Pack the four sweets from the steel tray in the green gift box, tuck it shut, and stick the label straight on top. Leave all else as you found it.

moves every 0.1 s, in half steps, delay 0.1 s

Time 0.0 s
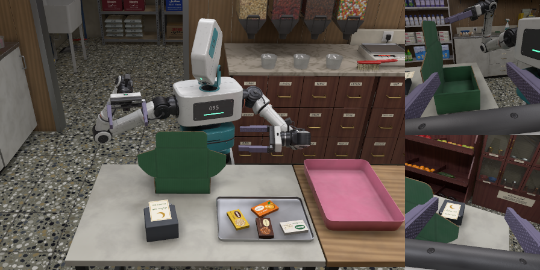C531 R428696595520529406403497478128e381744663 L542721613401507514513488599128e619755668

hold
R500498500 L500496500
R500488500e500488500 L500488500e500488500
R500476500e500476500 L500478500e500476500
R500466500e500468500 L500468500e500466500
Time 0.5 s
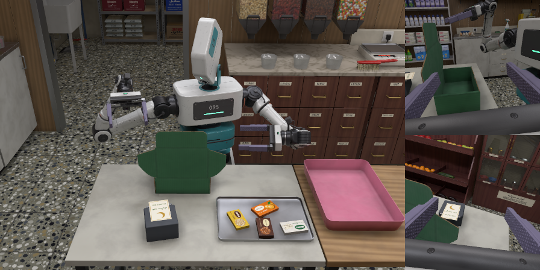C531 R428694595520529406403497478128e381743663 L542719613401507514513488599128e619754668

R500460500e500458500 L500460500e500460500
R500450500e498448499 L500450500e501454498
R500452500e498450499 L500450500e501456498
R500458500e499458498 L500458500e499460498
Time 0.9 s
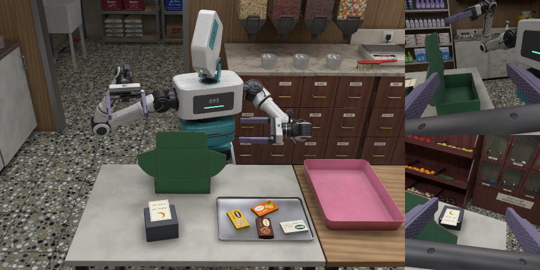C531 R428684595520529407403497478128e381733663 L542709613401507514513489599128e619745667

R500460500e500460500 L500460500e500462500
R500462500e500464500 L500462500e500462500
R500462500e500464500 L500462500e500462500
R500464500e500464500 L500464500e501462502
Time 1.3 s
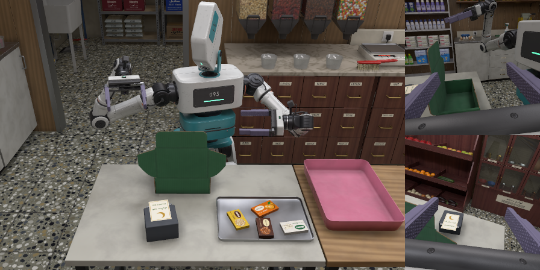C531 R428675595520529407403497478128e380724663 L542700613401507514513488599128e619736667

R500464500e501466502 L500464500e501464502
R500462500e500464500 L500462500e500462500
R500464500e500464500 L500464500e500462500
R500464500e500464500 L500464500e500462500
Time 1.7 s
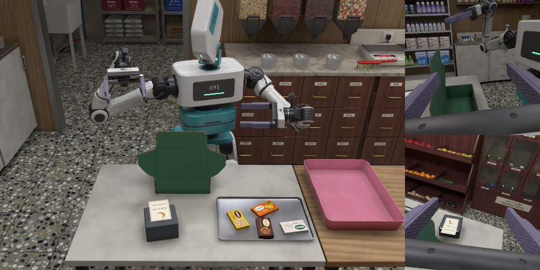C531 R428667595520529406403497478128e380715663 L542692613401507514513488599128e619728667

R500462500e500462500 L500462500e500462500
R500462500e500462500 L500462500e500462500
R500462500e500462500 L500462500e500462500
R500462500e500464500 L500462500e498462501
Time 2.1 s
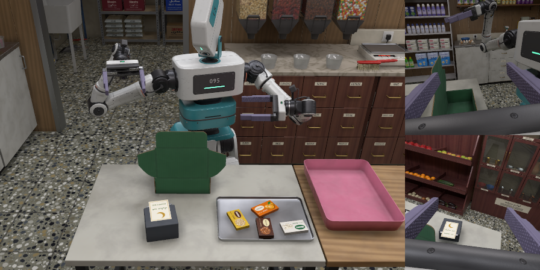C531 R428659595520529407403497478128e380707663 L542684613401507514513488599128e619719667

R500460500e500460500 L500460500e498460501
R500462500e501464502 L500464500e501462502
R500470500e503472503 L500470500e499466504
R500482500e505484503 L500482500e499476504
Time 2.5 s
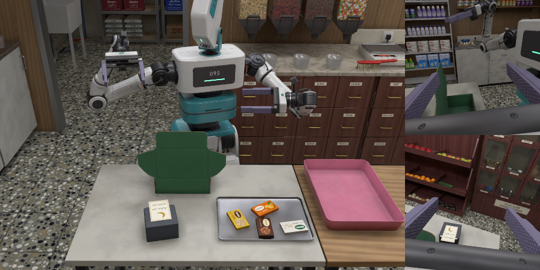C531 R428650595520529406403497478128e380698663 L542675613401507514513488599128e619711667

L500492500
hold
hold
hold
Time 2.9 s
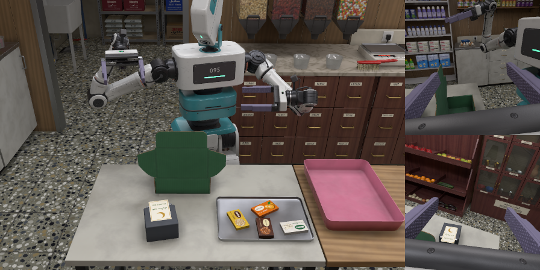C531 R428649595520529407403497478128e381696663 L542674613401507514513488598128e619708668

hold
B500500499
L500500500 B502500492
B505500478
R498500501 B509500463
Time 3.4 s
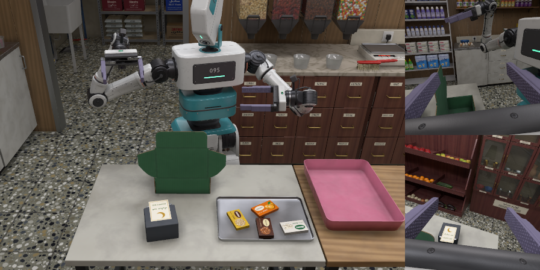C531 R427649597519529406402497480128e381696664 L541674612401507515514488598128e618708667

L498500499 B512499450
L498500499 B514499441
R498500499 B516499434
R498500501 B517499431
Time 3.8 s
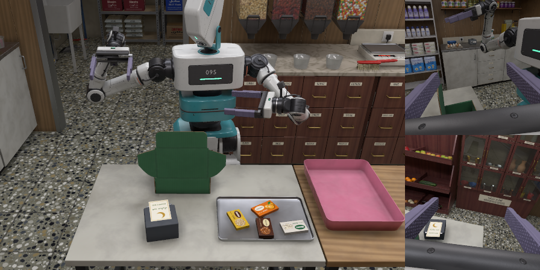C531 R410649606503529404400497496128e376696678 L525674602405507531530488595128e612708646

B516499432
B515499437
B513499445
B510500456
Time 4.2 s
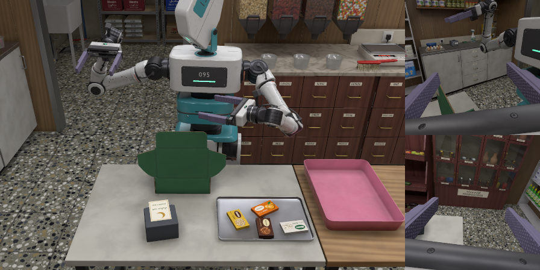C531 R392649621484529406401497516128e374697698 L504674594414507550549488586128e598708618

B507500469
R502498499 B504500484
R503500497 L502500499
R501500498
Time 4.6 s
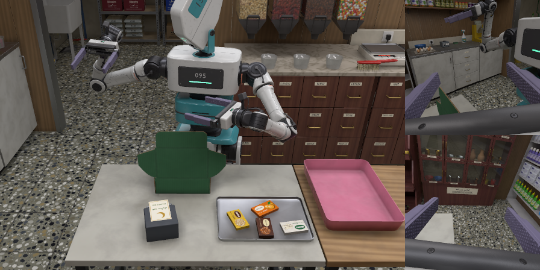C531 R386649627476529407403497524128e374696709 L496674592418507557556488582128e589708606

hold
hold
R500500500
hold
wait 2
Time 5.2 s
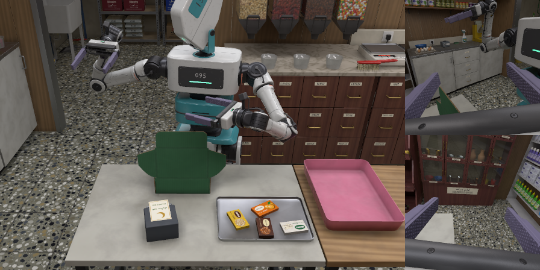C531 R386649627476529407403497524128e374696708 L496674592418507556555488582128e589708607

R512498492500492500460 L491486497502498506460
R528494481498484499460 L483470492505494515460
R547488469495472497460 L477462486511488524460
R563484458494462495500 L477462480517482528500
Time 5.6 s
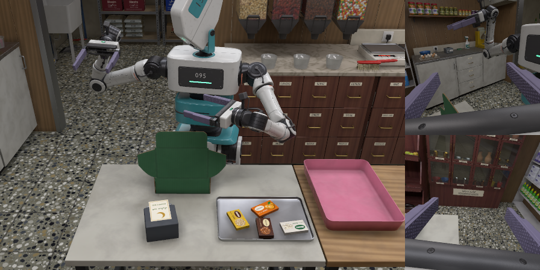C531 R391648624485528405401498515127e374696708 L494669591416499554553491584127e588709607

R571478452492458494460 L488474472523472527460
R577476450490456495460 L499492467526466524472
R577470450489454491460 L511510466525462520500
R569466452489456484472 L519522465525458513500
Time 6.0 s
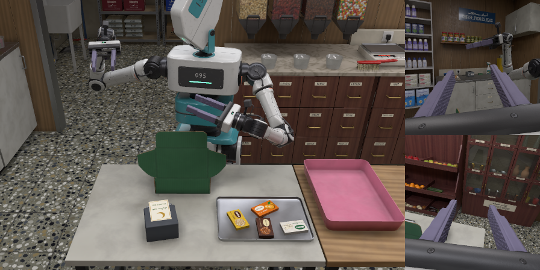C531 R407643613517523404402502483049e373694707 L492666584408475531536484592068e589719615

R555458454487460479500 L526530467524458510500
R540450459484462474500 L530538466523458506500
R511446461480470466500 L531544464523458501500
R484444461480478460500e499502496 L535546463523458499500
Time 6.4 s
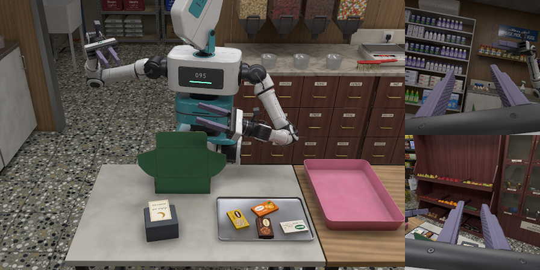C531 R418633603548507413413515453032e371689705 L497673577406467495506468595068e599729632

R456446459479488458500 L536550460522458496500
R439454456481496458500 L537552458521460494500
R427462451483502457500 L537554458521462492500
R419472445486506458500 L535554456520464490500
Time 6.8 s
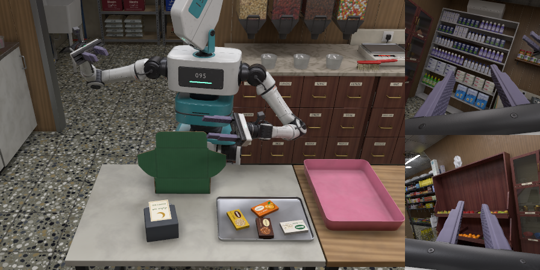C531 R407622594553478418425534443032e371690703 L506684568412474461476454585068e611728646

R417482439488510460500 L530548460518470490500
R418490435491512461500 L527542463516476491500
R419500430495514462500 L530544460516478489500
R422508427497516463500 L533546457515476487500
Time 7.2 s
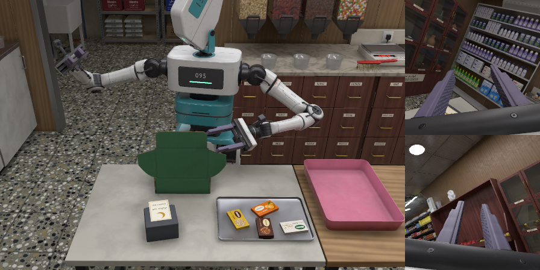C531 R389618580537458417434551445032e371692696 L512695559421487440455446571068e626709643

R429518423499518463500 L533550455516476485500
R434526419504520463500 L532554453520478484500
R441532421508520464500 L532558453522480481500
R449536426509518466500 L532558453521482479500
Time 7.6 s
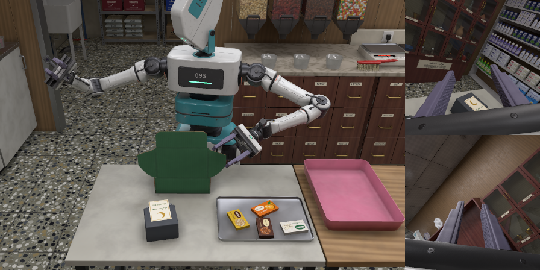C531 R373623562512452413444569454032e372695686 L519706549432504427438443554068e630694636

R459540431512516469500 L531558451521484479500
R467542437515514473500 L531558449523484479500
R471544444515514475500 L531558451525486478500
R476550447517514474500 L532558453524488476500
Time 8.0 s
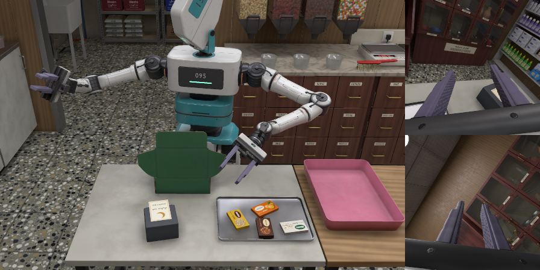C531 R364631547492459409457583466032e371688679 L526719538445527421423448536068e628688629

R482556447521514473500 L534558452524488474500
R489562449525514472500 L534558454526488474500
R495568456527512473500 L536558460527490473500
R501570462530510474500 L540558465529492471500
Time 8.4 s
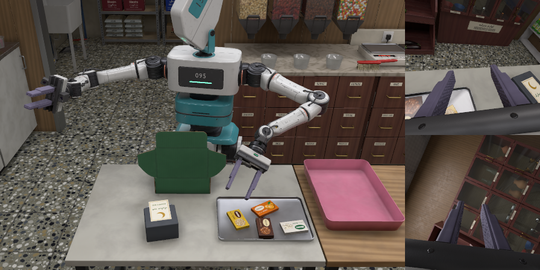C531 R361644536475477406473595484032e371679673 L534732527459551424411459520068e623683621

R507568473534508475500 L546558474531492470500
R511568482536506475500 L549556483533492469500
R515566494536506475500 L556556498535494469500
R518566503537504477500 L562554511536494468500
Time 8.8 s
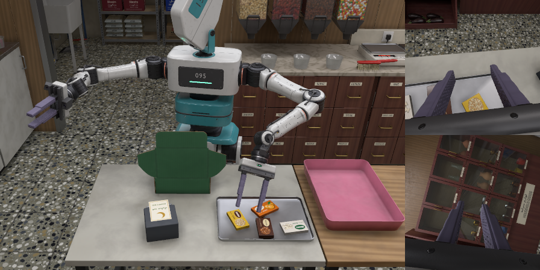C531 R362659531467507406491599511032e373672667 L545744522478575438403477507068e616677613

R523562514539500478500 L564550527533494471500
R524558526541498477500 L561542536530494474500
R528552538543496477500 L550530533524496482500
R529548548544494479500 L533520528516498489500
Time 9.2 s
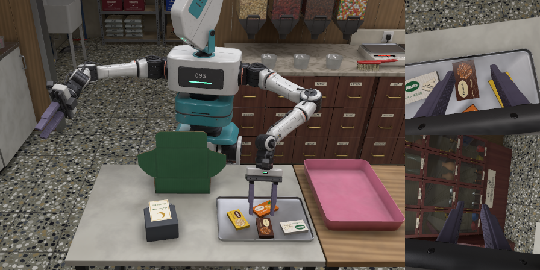C531 R367672535471540413507591540032e374668664 L558754528497590458400496500068e612675609

R530542558544490479500 L517510516507498494500
R528536567544488479500
R526530574544488481500
R527524577543486483500
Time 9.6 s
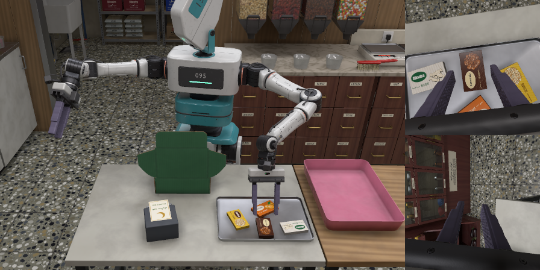C531 R373681548486570430516571568032e374664664 L561756531501592462400500499068e612675609

R528520581543484483500
R527516584543482483500e505480496 L500500500
R524512582539480484500e505480494
R520510575534482488500e504486493
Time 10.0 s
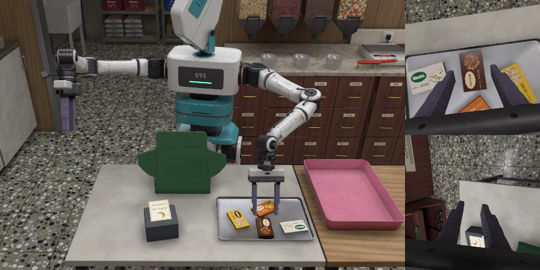C531 R379685567503589455512545589032e375660664 L561756531501592462400500499068e612675609

R515508558527486492500
R511506538519490494500
R506504519
R502502506504500499500
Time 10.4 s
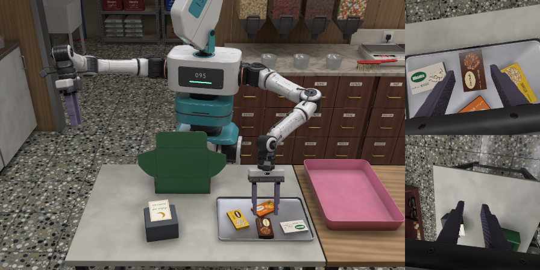C531 R382686578513595472505528596032e375658663 L561756531501592462400500499068e612675609

hold
hold
L501514498
L503528495
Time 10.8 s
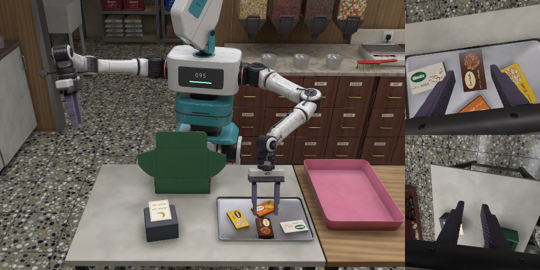C531 R383686578513595473505527596032e376658663 L561757531500592462400500499068e612675609

L502544493
L502554491500500500497
L502548491
L500536492500500500500
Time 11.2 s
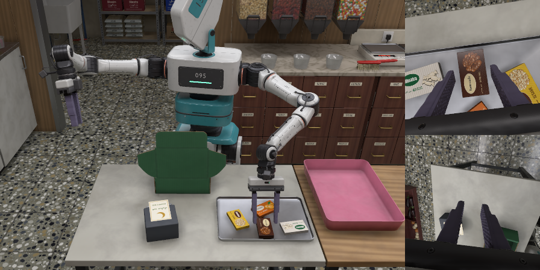C531 R382686578513595473505527596032e376658663 L562767529500593462400500499068e609679608

L501524496
L499514498500500500497e492502494
Le497494497
L500500500500500500497
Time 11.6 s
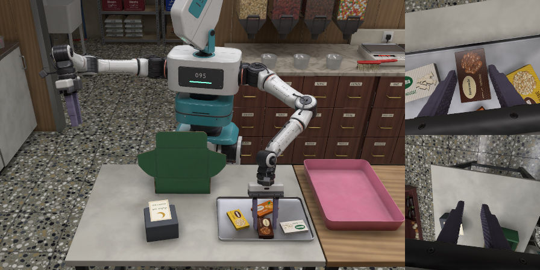C531 R383686578513595473505527596032e376658663 L562772528501593462400500499062e607681606

hold
L502500499500500500497
hold
L500500500500500500497
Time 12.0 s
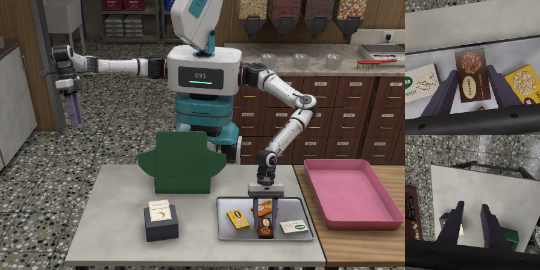C531 R382686578513595473505527596032e376658662 L562771528500593462400500499056e607681606

hold
L500498500
L500488500
L500472500
L500454500
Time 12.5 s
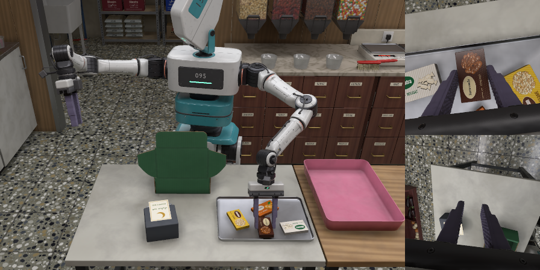C531 R382686578513595473505527596032e376658662 L562770528500593462400500499055e607680606

L500444500
L498450499
L500464500
L500482500
